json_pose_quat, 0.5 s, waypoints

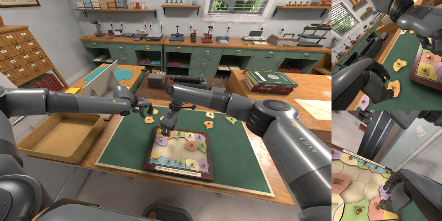R 493 46 908, -2 2 -100, -90 44 3, 27, tips 17 25 123, 26 69 124, 6 68 124, -13 40 66. L 583 205 932, -1 0 -100, -82 57 1, 27, tips 17 -25 124, 25 -68 124, 6 -68 124, -13 -41 66. Base. Camera 131 14 1441, 70 11 -71, 15 -99 0
{"right": {"position": [0.493, 0.046, 0.908], "rotation": [0.004, 0.531, -0.847, -0.012], "gripper": 0.027, "thumb": [0.017, 0.025, 0.123], "index": [0.026, 0.069, 0.124], "middle": [0.006, 0.068, 0.124], "ring": [-0.013, 0.040, 0.066]}, "left": {"position": [0.583, 0.205, 0.932], "rotation": [0.003, 0.463, -0.886, -0.001], "gripper": 0.027, "thumb": [0.017, -0.025, 0.124], "index": [0.025, -0.068, 0.124], "middle": [0.006, -0.068, 0.124], "ring": [-0.013, -0.041, 0.066]}, "base": [0.000, 0.000, 0.000]}

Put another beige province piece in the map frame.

{"right": {"position": [0.563, -0.074, 0.910], "rotation": [-0.002, 0.101, -0.995, -0.011], "index": [0.026, 0.068, 0.124], "ring": [-0.013, 0.040, 0.067]}, "left": {"position": [0.631, 0.106, 0.896], "rotation": [-0.002, 0.393, -0.920, -0.001], "gripper": 0.028, "index": [0.026, -0.069, 0.124], "middle": [0.006, -0.069, 0.124]}, "base": [0.000, 0.000, -0.001]}
